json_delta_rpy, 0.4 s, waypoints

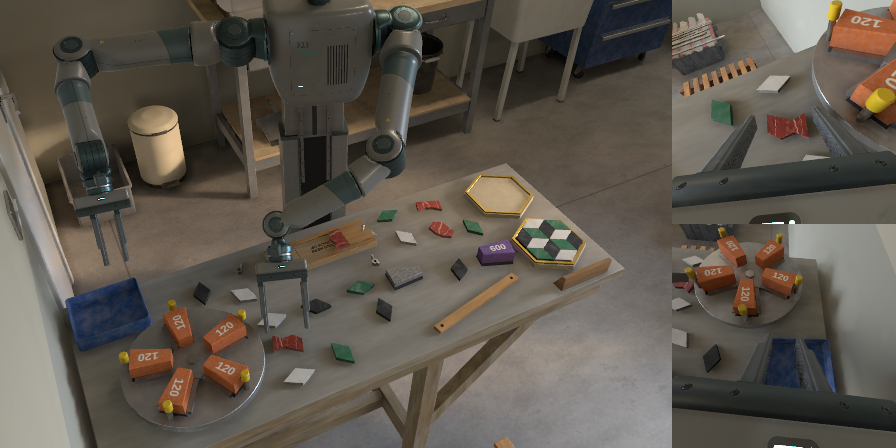R 579 -597 1062, 63 11 -77, 17 -99 0, 36. L 739 -195 913, 71 -1 -70, -2 -100 0, 90. Base. Camera 1793 -266 2235, -72 13 -68, 17 99 1

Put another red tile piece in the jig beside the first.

{"right": {"position": {"x": 0.1, "y": 0.0, "z": 0.0}}, "left": {"position": {"x": 10.8, "y": -1.0, "z": -40.2}}}
